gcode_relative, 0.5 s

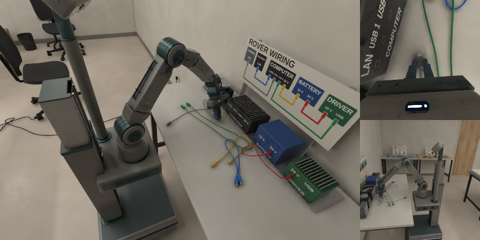R 579 38 822, 14 -36 -92, -93 -37 0, 17. Base. Camera 21 -631 1540, 31 67 -67, 92 -38 4

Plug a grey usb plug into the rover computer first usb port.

G91 G1 X10.2 Y-16.8 Z31.0 A0.3 B-0.1 C34.9 S8.4
